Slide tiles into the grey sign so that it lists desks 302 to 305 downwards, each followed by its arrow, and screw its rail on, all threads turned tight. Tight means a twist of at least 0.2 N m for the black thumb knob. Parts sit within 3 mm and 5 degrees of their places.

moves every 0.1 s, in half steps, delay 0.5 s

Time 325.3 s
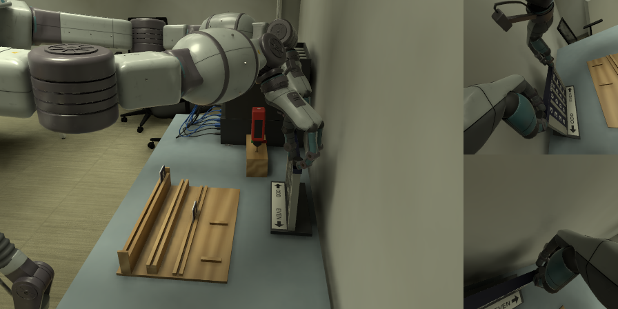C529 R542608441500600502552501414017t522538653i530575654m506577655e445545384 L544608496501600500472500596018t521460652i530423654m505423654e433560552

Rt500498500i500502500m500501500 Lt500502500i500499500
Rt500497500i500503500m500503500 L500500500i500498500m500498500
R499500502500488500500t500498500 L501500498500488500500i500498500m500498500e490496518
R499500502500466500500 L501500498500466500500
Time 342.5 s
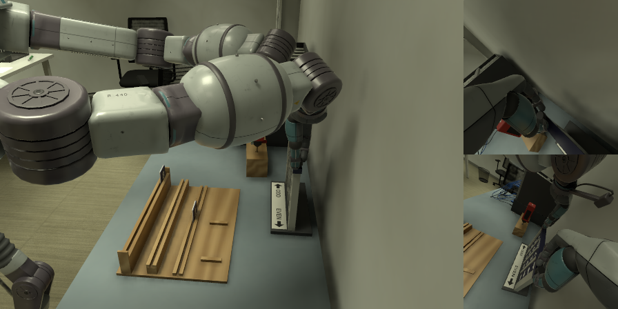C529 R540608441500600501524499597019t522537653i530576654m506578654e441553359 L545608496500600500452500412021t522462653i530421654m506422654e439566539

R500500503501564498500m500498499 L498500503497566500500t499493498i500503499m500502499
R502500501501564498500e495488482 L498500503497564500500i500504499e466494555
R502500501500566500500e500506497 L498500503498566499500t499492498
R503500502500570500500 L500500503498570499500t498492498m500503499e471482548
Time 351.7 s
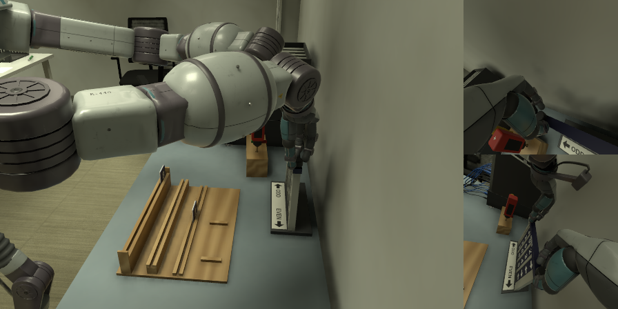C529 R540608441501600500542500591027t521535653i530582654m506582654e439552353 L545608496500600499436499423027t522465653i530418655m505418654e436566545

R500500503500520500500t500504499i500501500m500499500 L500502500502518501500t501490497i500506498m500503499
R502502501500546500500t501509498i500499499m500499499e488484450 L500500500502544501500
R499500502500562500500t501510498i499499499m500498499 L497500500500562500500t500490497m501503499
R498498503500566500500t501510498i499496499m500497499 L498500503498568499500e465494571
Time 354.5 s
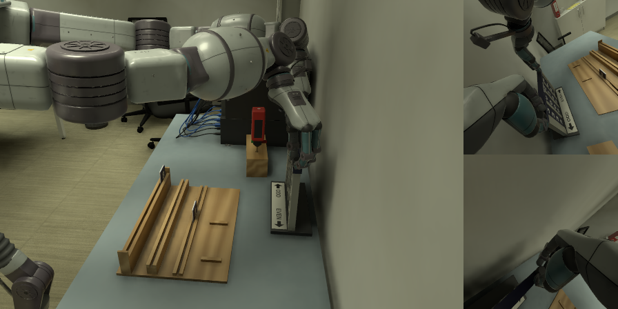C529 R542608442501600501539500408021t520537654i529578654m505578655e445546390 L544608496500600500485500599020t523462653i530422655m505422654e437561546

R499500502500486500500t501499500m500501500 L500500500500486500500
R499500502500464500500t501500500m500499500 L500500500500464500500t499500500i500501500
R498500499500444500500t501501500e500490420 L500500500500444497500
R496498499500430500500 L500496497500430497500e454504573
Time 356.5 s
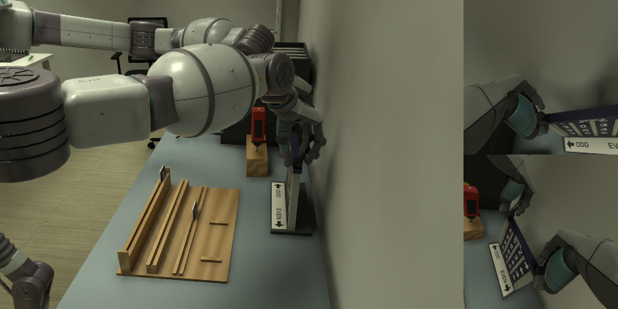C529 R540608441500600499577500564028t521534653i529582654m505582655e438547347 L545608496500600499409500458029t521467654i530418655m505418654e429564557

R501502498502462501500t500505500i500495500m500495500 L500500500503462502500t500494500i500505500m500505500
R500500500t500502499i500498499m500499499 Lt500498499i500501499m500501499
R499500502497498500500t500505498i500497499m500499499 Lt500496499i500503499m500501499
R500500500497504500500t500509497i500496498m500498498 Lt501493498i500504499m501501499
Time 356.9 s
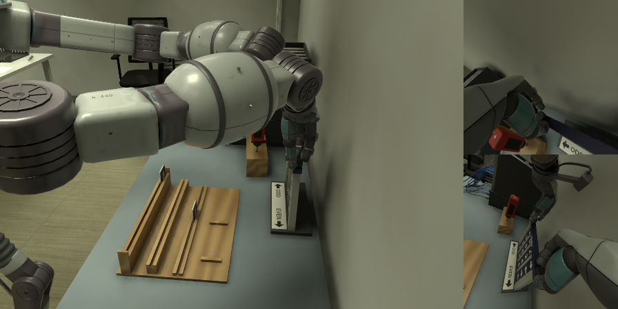C529 R540608441500600500540500592025t521535653i529582655m505580655e440554354 L545608495501600499438499422026t521465654i530419655m505418654e436564545

R502500501500524500500t500507498i500497499m500498499e495488472 L499500502500522500500e492492526
R500498503500550500500 L500500500500550500500m500502499
R498498503500564500500t500507499 L497498500500564500500i500504499
R499498504501568498500t500508498i500497499 L496500502500568500500t500493498i500505498m500503499
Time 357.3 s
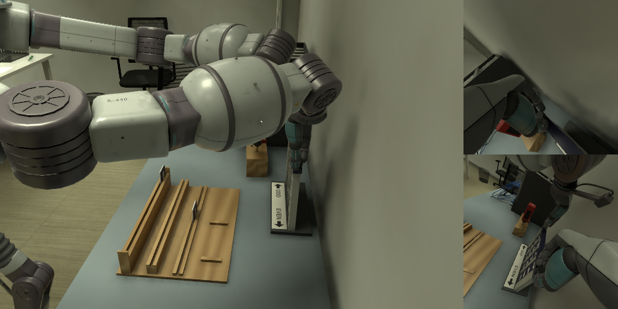C529 R540608441500600501524499597020t522537653i529577654m505577655e441555359 L545608495500600500452500413020t521462653i530422654m505421654e439565540

R500498503501566498500t501509498i500496499m501497499 L498500503500568500500t499492497e464494565
R500500503501566498500m501496499 L498498503497568500500t499491498
R502498504500566500500 L498498503497568500500
R502498504498570499500 L499498504497570500500e468486549
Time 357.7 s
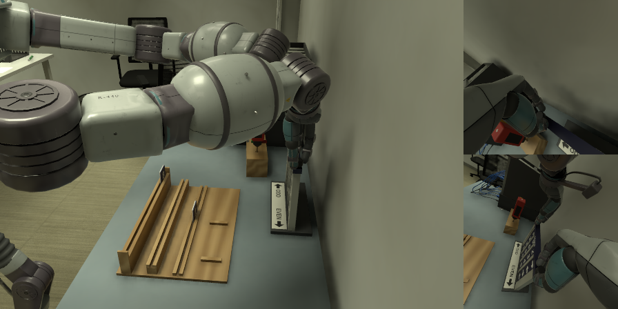C529 R540608441499600500552500586018t521538653i530576654m505577654e439552351 L545608495500600501428500430018t522460653i530423655m506422654e435564548

R502500504498572499500 L499500504497572500500
R502498504498572499500t502509498 L499498504498572499500e477488533
R503498502500572500500 L499500504498572499500
R503498502498574499500 L499500504497572500500
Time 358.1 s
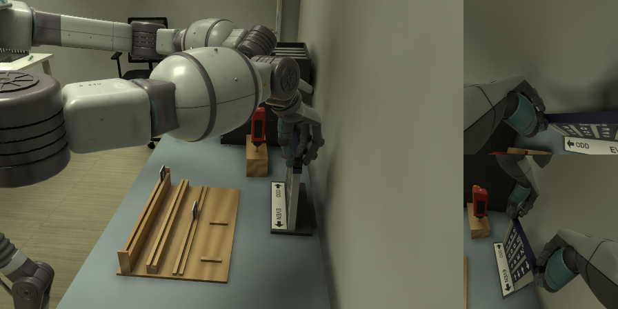C529 R541608441499600501586500551018t521539653i530576654m506577654e438545346 L545609495499600501404500473017t522460653i530424654m506422654e428563559

R503500502498574499500 L501500506497574500500
R503498502497572500500 L502500504497574500500
R503498502497572500500e516498582 L502500504497572500500
R503498502497574500500 L502500504499572502500
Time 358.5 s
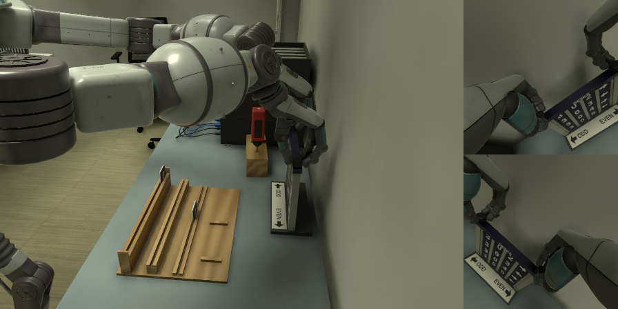C529 R541608442500600501600500500018t521539653i530576654m506577655e440542353 L544609495500600502403499526017t522460653i530424654m506422654e424560566

R503498502499576502500 L502502504499576502500
R504498501499580502500e508506611 L503502502499582502500
R503498500497576500500t501506498i500497499m500497499 L502500501499576502500t499494498i499504499m500502500
R502498501497546500500t500502500i500499500m500499500 L503502500500546503500t500498500i500501500m500501500
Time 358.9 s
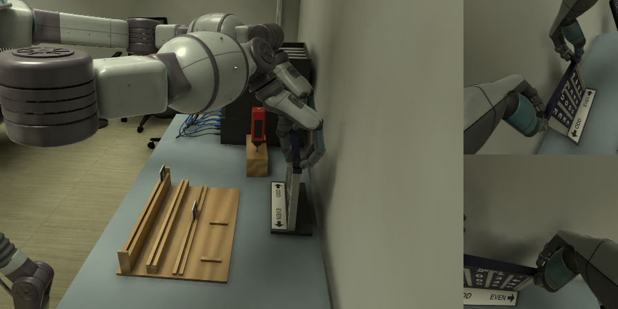C529 R541608442500600501586500449017t522539653i530576654m506577655e444542367 L544608496500600501430500571017t523460653i530423654m506422654e426562563

R499500502498510503500t500499500i500501500m500500499 L503500500502510501500t500501500i500499500m500499500
R497500500499478502500i500502500m500500499 L501500498502478501500e486500527
R496502502499454502500t500498500i500502500 L501502498500454500500t499501500i500499500m500498500
R497502500500436500500i500502500m501500500e498486413 L500500500500436500500i500499500m500498500
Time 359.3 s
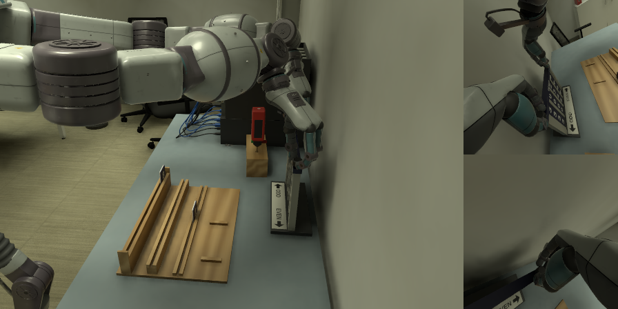C529 R542608442501600501551501414018t522539653i530576654m506577655e445544382 L544608496501600500473500596017t523460653i530423654m506422654e432562553

R497498500500426500500t500496500i500504500m500503500 L500498500498426499500t500503500i500496500m500496500
R496498499502424501500i500503500m500504500 L500498497498424496500m500498500
R496502499502424501500e486498412 L498500496500426497500
R498502499502426501500 L500500497498426499500t499502500e476516527
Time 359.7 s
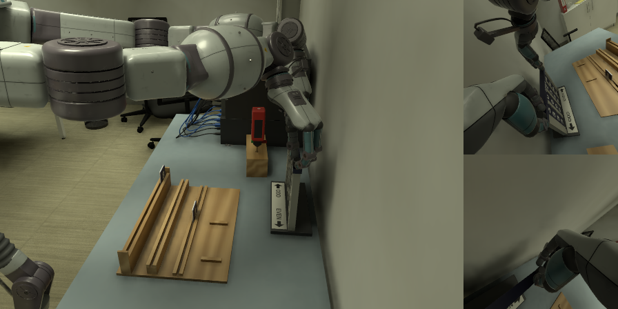C529 R542608442500600500550500413020t522538653i530577654m506579655e445544388 L544608496500600501474499597020t523462654i530422654m506421654e435561549

R498500499502426501500i500501501 L502498497500426497500i500501500e485528511
R497504498503426502500e482500431 L501504498500426497500i499500500
R500498497504424501500m500499500e483492441 L504496498500424497500m500499500
R498498496503424500500 L501498498501424498500
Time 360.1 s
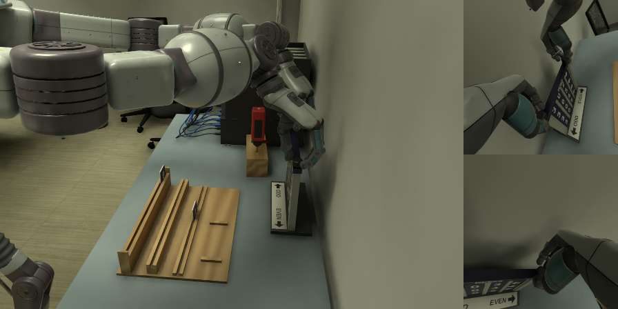C529 R541608442500600499590499457028t522534653i530581654m506582655e443542365 L544609496499600501424499565027t523465654i530418654m506418654e425561564

R498504496502430501500 L500502497502428501500
R500504497503434502500 L503502500502434501500
R502500497503436502500e495522489 L504500501503436500500
R502500497502436501500 L502502501503436500500
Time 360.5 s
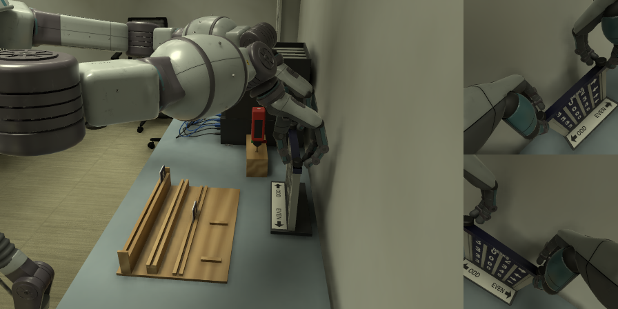C529 R541608442500600499599500511029t522533653i530582655m506583655e440540352 L545608496500600499401500515028t522466654i530418654m506418654e424564565

R501500498502436501500 L501500498502436501500
R498500499502436501500 L501500498502436501500e537500440
R500502497502436501500t500503500i500496500m500497500 L501502498502436501500t499496499i500501500m500502500
R502500497502440501500t500505500i500494500m500494500 L500502500503440502500t499494499i500504500m500505500
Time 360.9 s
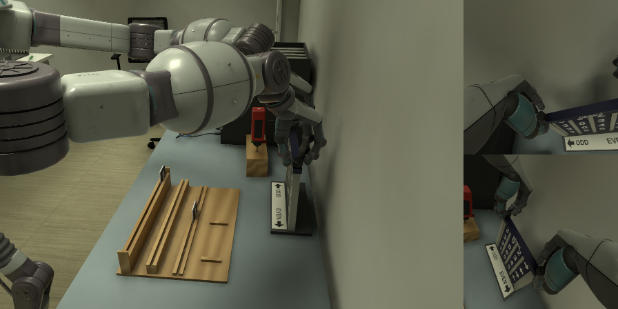C529 R540608441500600499582500558028t522533653i530582655m506582655e438544347 L545608496500600499406500465028t522466654i529418654m506417654e428565558

R502500501500450503500t500505500i500494500 L502500501503450502500
R499500502500472503500t500505500m500496500 L500500500503470502500t500496500i500504500m500505500
Rt500502499i500497499m500500499 Lt500502500i500504500
R500500500t500506498i500496498m500499499 Lt501498500i501500500m500500499
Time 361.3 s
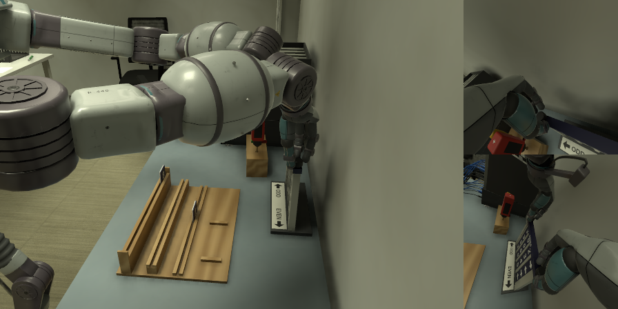C529 R540608441501600500546500589027t522534653i530581655m506581655e439552352 L545608495501600499433500426028t522465654i529418654m506418654e435566547

R500500500500510500500t500509498i500494498m500498499e500492490 L500500500500510500500t501494498i500502499m500501499
R502500501500534500500t500509498m500497499e493484461 L498502499500534500500t501491498i500503499e484494540
R500500503498556499500 L497500500500558500500t500493498
R499500502498566499500 L496500502500568500500t500493498m500502499
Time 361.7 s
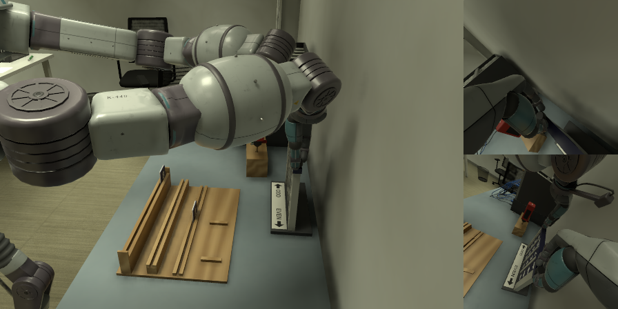C529 R540608441500600501524499597019t522537654i530576655m506577655e441554359 L545608496500600500452500412020t521462653i529422654m506422655e438567539

R500500503501566498500t501509498 L498500503499568502500i500504499
R500500503503566500500m501496499 L499500504499566502500t499493498i500505498m500504499e466494559
R502500501500564500500e496488488 L500500503497564500500
R503500502500566500500e499508502 L499498504498566499500
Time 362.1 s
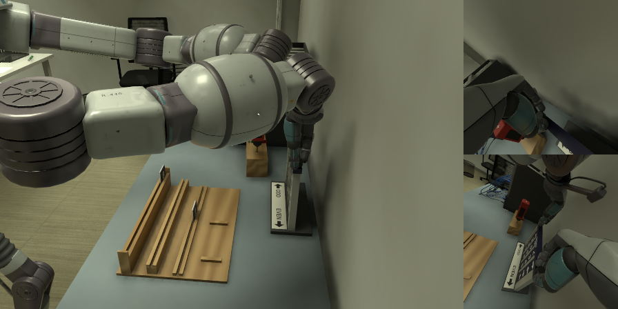C529 R540608441500600500545500589017t521538653i531575654m505576654e440551353 L545608495500600501434501425018t522460653i530422654m506422654e436566546

R502500504500570500500 L499500504498570499500e471484548
R502500504498572499500 L499500504497572500500
R503500502498572499500 L499500504497572500500
R503500502498574499500 L499500504497572500500
